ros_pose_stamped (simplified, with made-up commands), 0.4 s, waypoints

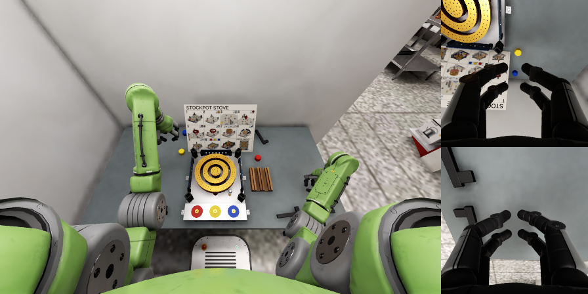R 387 -470 73, 0 0 -100, 100 4 0, 9, tips 18 -13 147, 18 13 147, -18 13 147, -18 -13 147. L 528 225 325, 27 2 -96, -7 100 0, 20, tips 19 18 146, 18 -18 147, -18 -18 147, -18 18 147. Base. Head 0 55. Camera 105 -1 843, 57 0 -82, 0 -100 0
right_pose: {position: {x: 0.3873, y: -0.4704, z: 0.0733}, orientation: {x: -0.694, y: -0.720, z: 0.001, w: 0.001}}
right_gripper: {position: 0.0095}
right_thumb: {thumb_x: 0.0184, thumb_y: -0.0127, thumb_z: 0.1469}
right_index: {index_x: 0.0184, index_y: 0.0127, index_z: 0.1466}
right_middle: {middle_x: -0.0184, middle_y: 0.0128, middle_z: 0.1470}
right_ring: {ring_x: -0.0184, ring_y: -0.0129, ring_z: 0.1468}
left_pose: {position: {x: 0.5275, y: 0.2252, z: 0.3251}, orientation: {x: -0.034, y: 0.990, z: 0.004, w: 0.137}}
left_gripper: {position: 0.0202}
left_thumb: {thumb_x: 0.0187, thumb_y: 0.0180, thumb_z: 0.1464}
left_index: {index_x: 0.0184, index_y: -0.0181, index_z: 0.1466}
left_middle: {middle_x: -0.0184, middle_y: -0.0182, middle_z: 0.1467}
left_ring: {ring_x: -0.0184, ring_y: 0.0179, ring_z: 0.1467}
base: {forward: 0.0000, left: 0.0000, turn_left: 0.000}
head: {pan: 0.001, tilt: 0.961}

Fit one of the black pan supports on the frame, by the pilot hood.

right_pose: {position: {x: 0.3894, y: -0.4683, z: 0.0736}, orientation: {x: -0.694, y: -0.720, z: 0.003, w: 0.001}}
right_gripper: {position: 0.0097}
right_thumb: {thumb_x: 0.0184, thumb_y: -0.0122, thumb_z: 0.1464}
right_index: {index_x: 0.0184, index_y: 0.0131, index_z: 0.1467}
right_middle: {middle_x: -0.0184, middle_y: 0.0127, middle_z: 0.1470}
right_ring: {ring_x: -0.0184, ring_y: -0.0125, ring_z: 0.1464}
left_pose: {position: {x: 0.5300, y: 0.2277, z: 0.3235}, orientation: {x: -0.035, y: 0.990, z: 0.003, w: 0.137}}
left_gripper: {position: 0.0206}
left_thumb: {thumb_x: 0.0187, thumb_y: 0.0182, thumb_z: 0.1465}
left_index: {index_x: 0.0184, index_y: -0.0184, index_z: 0.1467}
left_middle: {middle_x: -0.0184, middle_y: -0.0185, middle_z: 0.1468}
left_ring: {ring_x: -0.0184, ring_y: 0.0186, ring_z: 0.1465}
base: {forward: -0.0118, left: -0.0101, turn_left: 0.000}
